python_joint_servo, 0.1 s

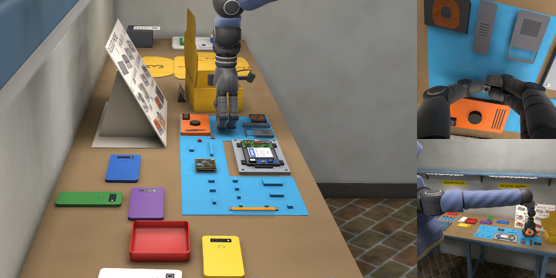R joints 92 47 -122 64 -63 14 -4, 872 -605 7, 0 1 -100, -39 92 0, 4, tips 0 -15 159, 15 8 159, -15 15 161. Torso joints 748. Base. Camera 514 1229 622, 20 -92 -33, -97 -22 3
arm.servo_j([1.609, 0.827, -2.127, 1.111, -1.094, 0.247, -0.067])
arm.gripper.move(0.004)
arm.move_thumb(0.000, -0.015, 0.159)
arm.move_index(0.015, 0.008, 0.159)
arm.move_middle(-0.015, 0.015, 0.161)
torso.move(0.748)
base.move(0.000, 0.000, 0.000)

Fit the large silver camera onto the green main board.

arm.servo_j([1.617, 0.832, -2.125, 1.120, -1.102, 0.245, -0.066])
arm.gripper.move(0.000)
arm.move_thumb(0.000, -0.011, 0.157)
arm.move_index(0.015, 0.009, 0.159)
arm.move_middle(-0.015, 0.009, 0.158)
base.move(0.000, 0.000, -0.001)
